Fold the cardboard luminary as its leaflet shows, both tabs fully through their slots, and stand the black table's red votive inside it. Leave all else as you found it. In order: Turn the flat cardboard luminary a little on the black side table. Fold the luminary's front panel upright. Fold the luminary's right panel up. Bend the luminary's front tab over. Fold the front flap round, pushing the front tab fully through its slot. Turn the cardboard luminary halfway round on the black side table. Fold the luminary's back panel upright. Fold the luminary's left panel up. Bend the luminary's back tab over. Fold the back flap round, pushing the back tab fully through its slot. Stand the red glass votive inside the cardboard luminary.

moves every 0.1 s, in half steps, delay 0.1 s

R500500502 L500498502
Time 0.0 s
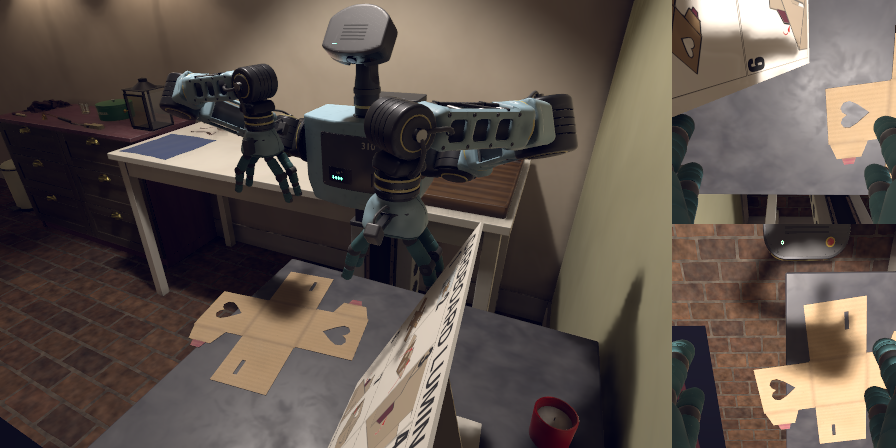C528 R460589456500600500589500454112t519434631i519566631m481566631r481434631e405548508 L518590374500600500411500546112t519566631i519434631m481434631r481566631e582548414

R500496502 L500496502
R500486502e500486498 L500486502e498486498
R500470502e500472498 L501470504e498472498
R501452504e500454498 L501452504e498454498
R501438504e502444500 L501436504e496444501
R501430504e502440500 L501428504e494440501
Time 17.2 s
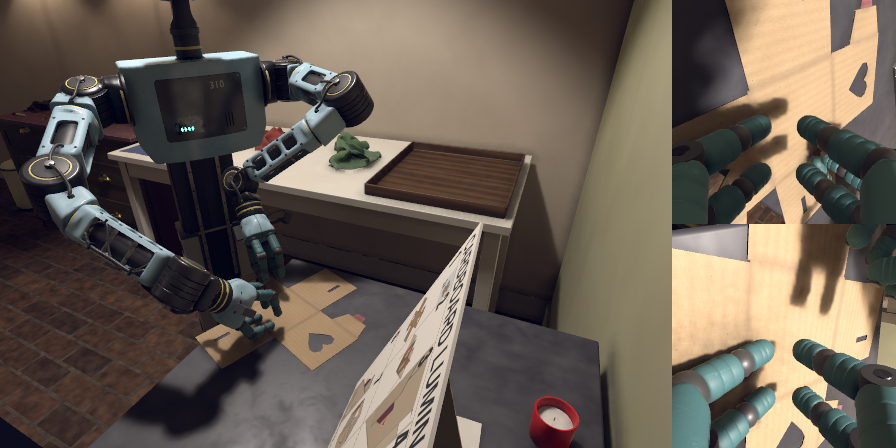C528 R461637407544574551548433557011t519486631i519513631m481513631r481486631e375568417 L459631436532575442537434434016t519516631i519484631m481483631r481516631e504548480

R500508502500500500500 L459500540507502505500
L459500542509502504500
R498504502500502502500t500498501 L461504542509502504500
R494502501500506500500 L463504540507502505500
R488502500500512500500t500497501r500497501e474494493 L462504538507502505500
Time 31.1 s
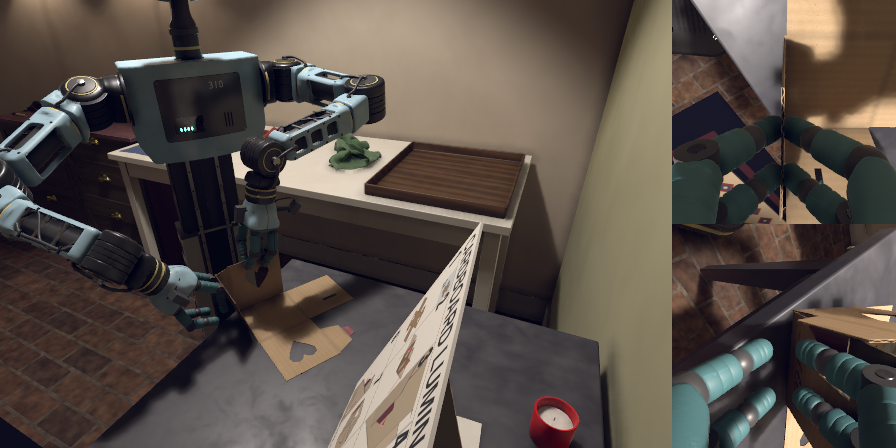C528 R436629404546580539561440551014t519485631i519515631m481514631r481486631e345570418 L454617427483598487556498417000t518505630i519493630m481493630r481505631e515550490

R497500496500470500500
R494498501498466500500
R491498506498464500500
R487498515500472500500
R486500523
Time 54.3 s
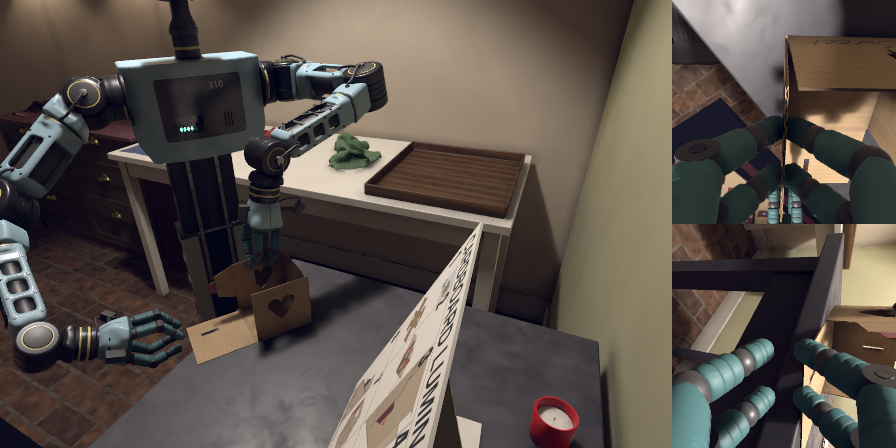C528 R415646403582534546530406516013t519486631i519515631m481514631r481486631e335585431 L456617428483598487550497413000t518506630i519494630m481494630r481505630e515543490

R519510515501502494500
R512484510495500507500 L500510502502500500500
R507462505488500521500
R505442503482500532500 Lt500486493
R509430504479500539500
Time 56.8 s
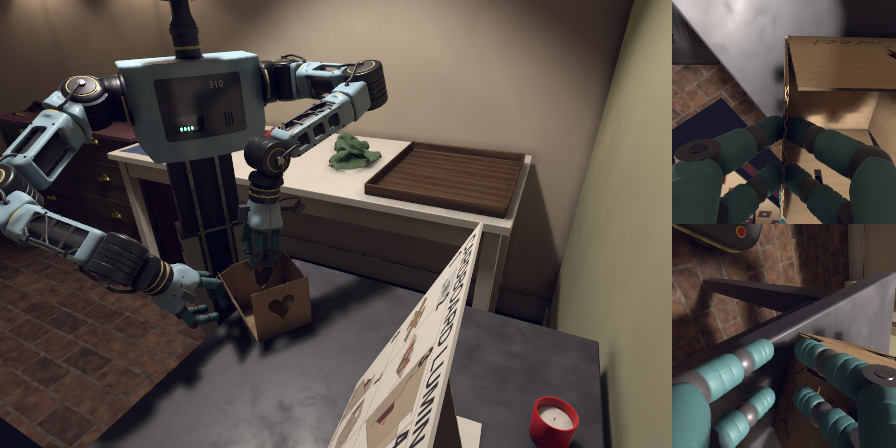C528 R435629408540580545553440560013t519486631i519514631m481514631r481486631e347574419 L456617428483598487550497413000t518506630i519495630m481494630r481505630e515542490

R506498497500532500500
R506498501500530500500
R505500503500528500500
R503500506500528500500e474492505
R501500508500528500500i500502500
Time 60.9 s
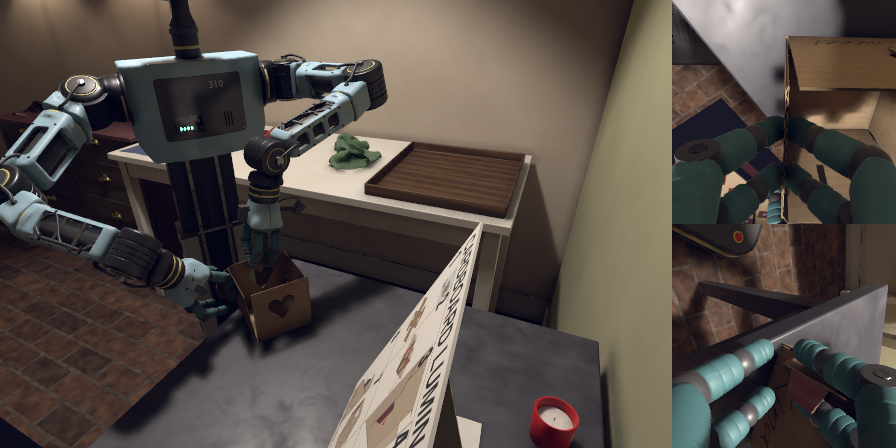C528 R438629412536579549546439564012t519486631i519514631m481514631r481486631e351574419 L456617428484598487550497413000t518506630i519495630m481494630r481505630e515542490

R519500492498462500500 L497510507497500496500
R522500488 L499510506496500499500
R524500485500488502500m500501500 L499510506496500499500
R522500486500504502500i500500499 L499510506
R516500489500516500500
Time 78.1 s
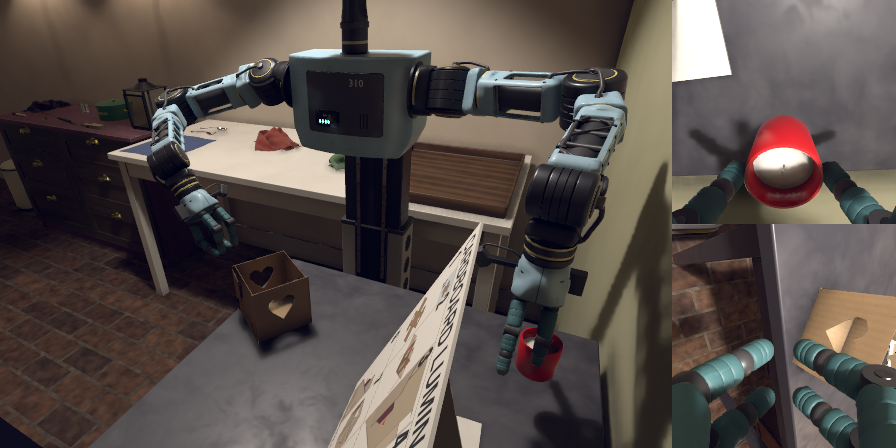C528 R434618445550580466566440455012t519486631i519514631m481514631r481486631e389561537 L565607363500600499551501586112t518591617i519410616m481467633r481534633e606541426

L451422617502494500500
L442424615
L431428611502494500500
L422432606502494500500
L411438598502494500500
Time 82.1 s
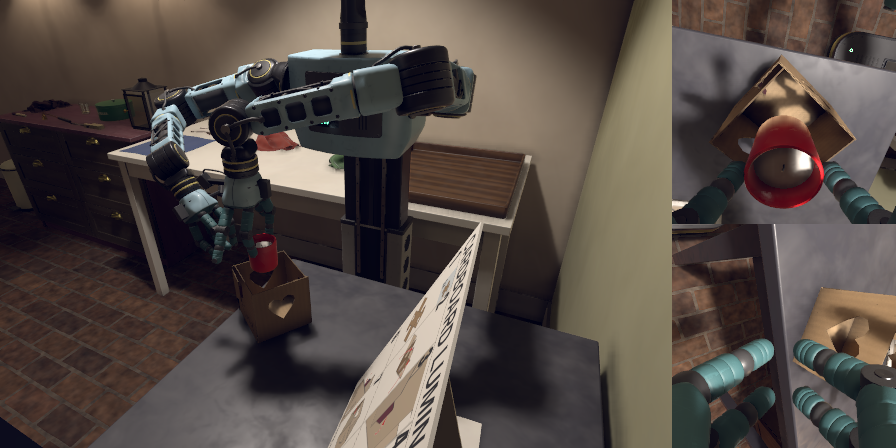C528 R433618445550580466566440456012t519486631i519514631m481514631r481486631e389561537 L457598417500600500529500596112t518591617i519410616m481467633r481534633e533529417

L502558500
L502572500
L502582502500498500500
L502588502e486544501
L502590502e484544503
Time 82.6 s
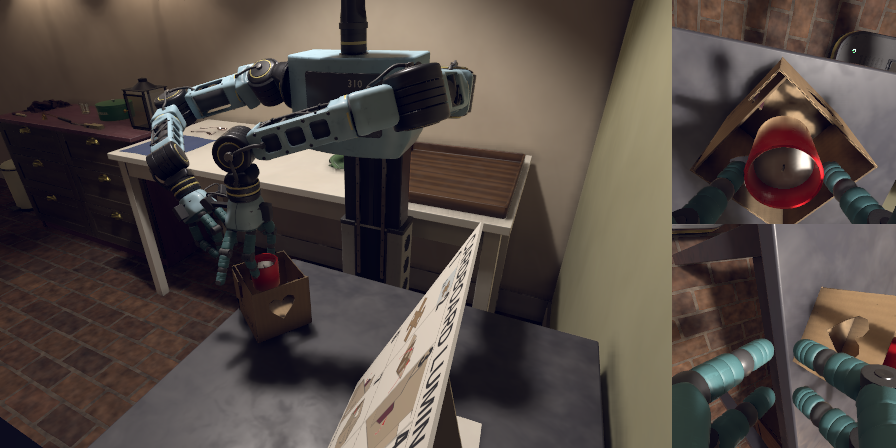C528 R433618445550580466566440455012t519486631i519514631m481514631r481486631e389561537 L457611417500600500529500596112t518591617i519410616m481467633r481534633e531535416

L502584502e487538505
L502572502
L504556501
L504542501
L504528501
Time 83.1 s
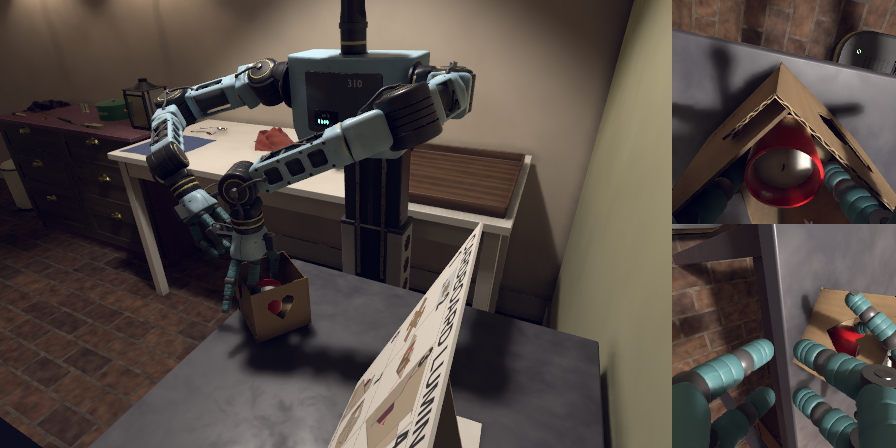C528 R433618445550580466566440455012t519486631i519514631m481514631r481486631e389561537 L457626417501600500528500596112t518591617i519410616m481467633r481534633e529543417

L503520504
hold
L502504502
hold
hold
Lm500492500r500510500
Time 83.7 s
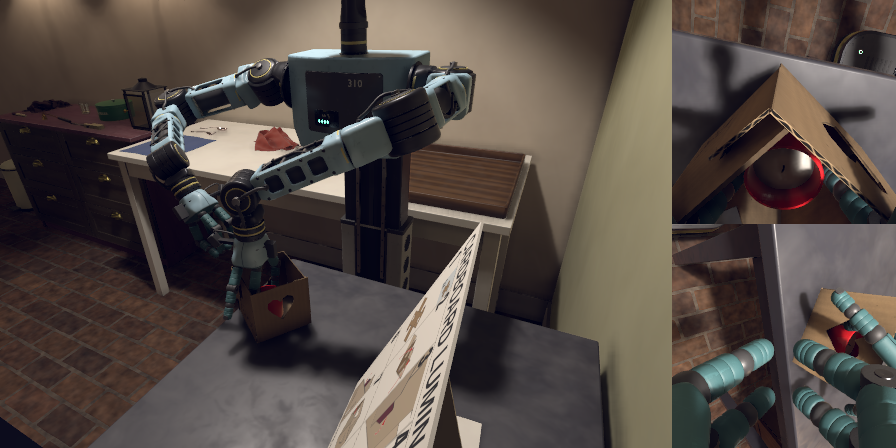C528 R433618445550580466566440456012t519486631i519514631m481514631r481486631e389561537 L457629417500600500529500596112t518591617i519410616m481467633r481533633e528545417

Lm500489500r500512500
Lm500488500
L504500501m500495499r500505499
Lm500502499r500499499
Lr500497499
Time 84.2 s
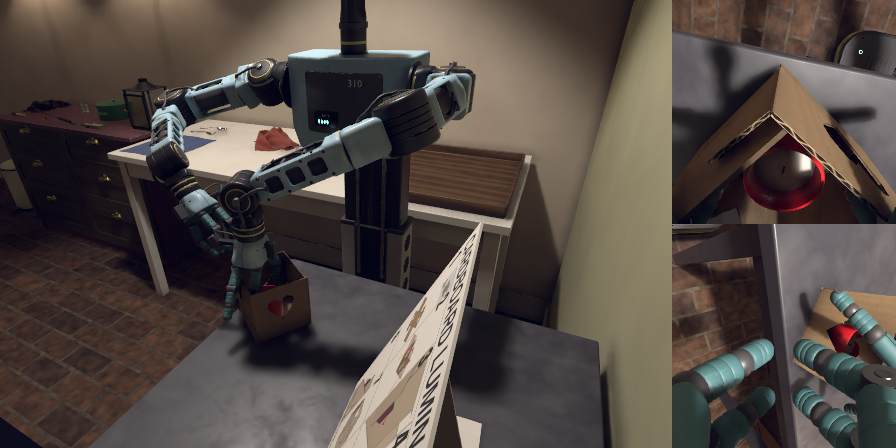C528 R433618445550580466566440456012t519486631i519514631m481514631r481486631e389561537 L457629417500600500528500596112t518591617i519410616m481457633r481544633e528545417

Lm500504500r500496500
Lm500503499r500498499
hold
Lm500501499
Lr500500499
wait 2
L502496502
L502492502
L502484502
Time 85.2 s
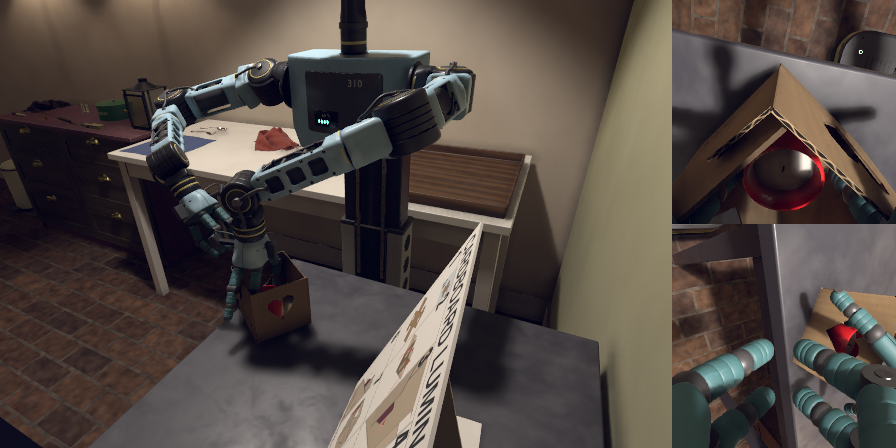C528 R433618445550580466566440456012t519486631i519514631m481514631r481486631e389561537 L457629417500600500529500596112t518591617i519410616m481462631r481540631e528545417

L502474502
L502458502
L502444502
L504428501
L504414499e510452500
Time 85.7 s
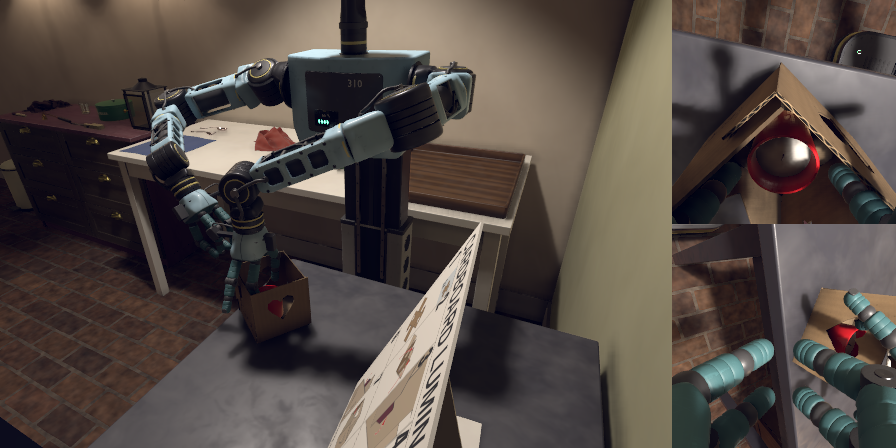C528 R433618445550580466566440456012t519486631i519514631m481514631r481486631e389561537 L457624417500600500529500596112t518591617i519410616m481462631r481540631e529543417

L504404501
L504400501
L502408502
L502418502
L502436502
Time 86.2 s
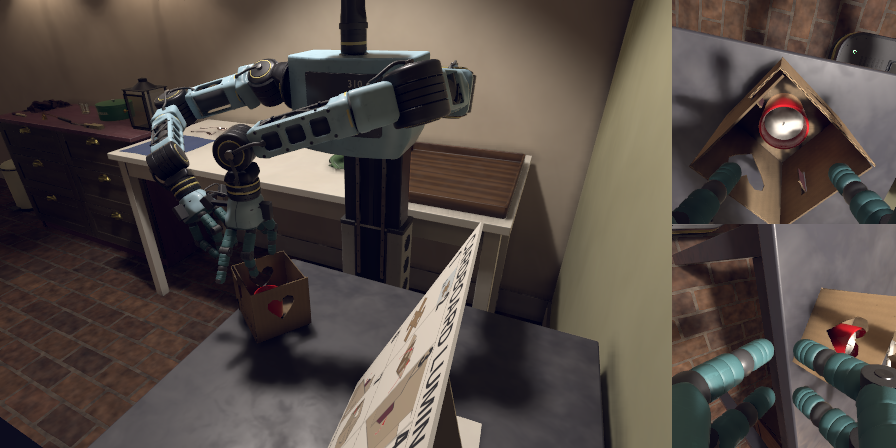C528 R433618445550580466566440456012t519486631i519514631m481514631r481486631e389562537 L457607417500600500529500596112t518591617i519410616m481462631r481540631e532533417

L502452502
L504470501
hold
hold
hold
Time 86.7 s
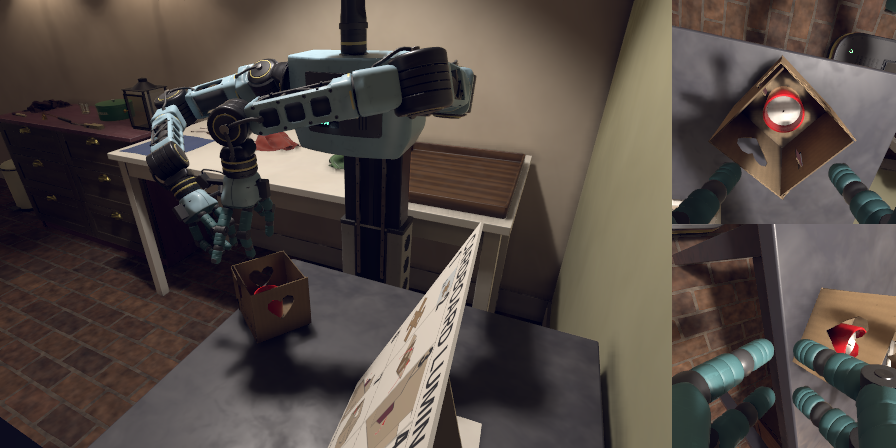C528 R433618445550580466566440456012t519486631i519514631m481514631r481486631e389562537 L457598417500600500529500596112t518591617i519410616m481462631r481540631e533530417

hold
hold
hold
hold
hold
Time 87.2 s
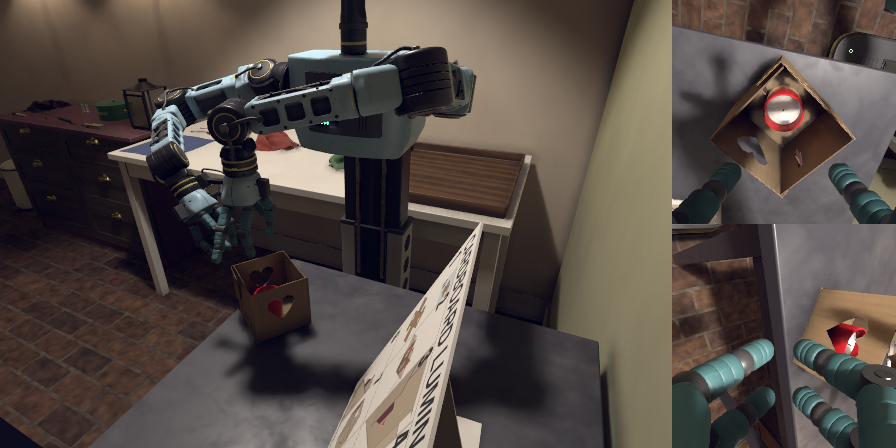C528 R433618445550580466566440456012t519486631i519514631m481514631r481486631e389562537 L457598417500600500528500596112t518591617i519410616m481462631r481540631e533530417

hold
hold
hold
hold
hold
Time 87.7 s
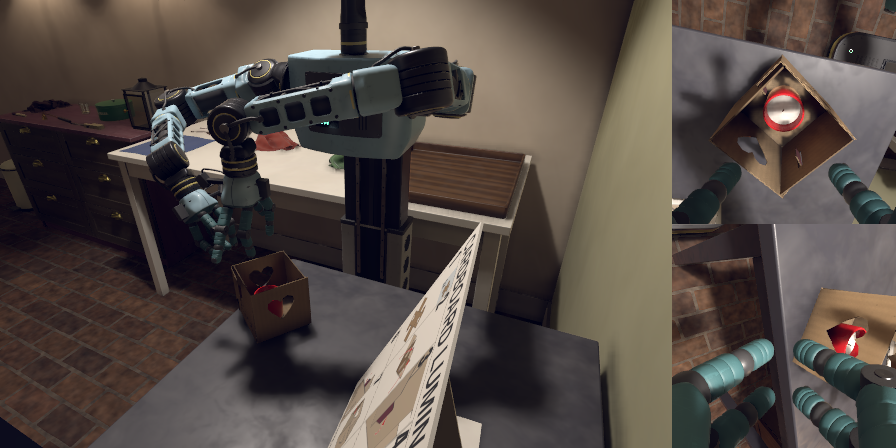C528 R433618445550580466566440456012t519486631i519514631m481514631r481486631e389562537 L457598417500600500528500596112t518591617i519410616m481462631r481540631e533530417

done
